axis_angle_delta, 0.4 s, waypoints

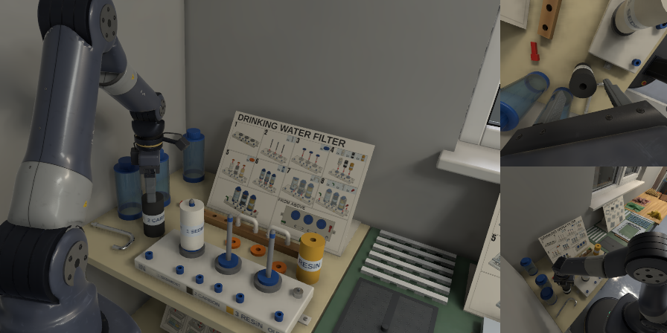R 476 164 134, -1 0 -100, -76 -65 1, 74. Base. Camera -217 -490 686, 79 42 -45, 50 -87 6

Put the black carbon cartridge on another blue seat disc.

position: 0.2 0.1 -5.3; rotation: 0.67 -0.74 0.03 0.2
base: 0.0 0.0 0.0
